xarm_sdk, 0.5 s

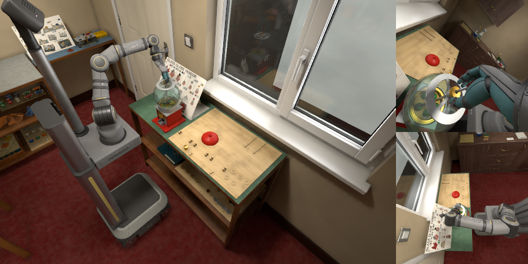R 461 0 1145, 1 0 -100, -29 -96 0, 33, tips 12 16 104, 20 62 106, 6 62 105. Base. Camera -182 -959 1920, 47 49 -74, 73 -69 0
arm.set_servo_cartesian([461.0, -0.3, 1144.8, 179.8, -0.4, -17.0])
arm.set_gripper_position(352)
arm.move_thumb(12.4, 16.4, 104.5)
arm.move_index(19.8, 62.4, 105.6)
arm.move_middle(5.8, 62.3, 105.2)
base.move(0.0, 0.0, 0.0)

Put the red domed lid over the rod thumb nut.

arm.set_servo_cartesian([461.2, -0.1, 1185.7, 179.8, -0.3, -17.0])
arm.set_gripper_position(348)
arm.move_thumb(12.0, 16.6, 104.6)
arm.move_index(19.7, 62.3, 105.6)
arm.move_middle(5.8, 62.5, 105.2)
base.move(0.0, 0.1, 0.0)
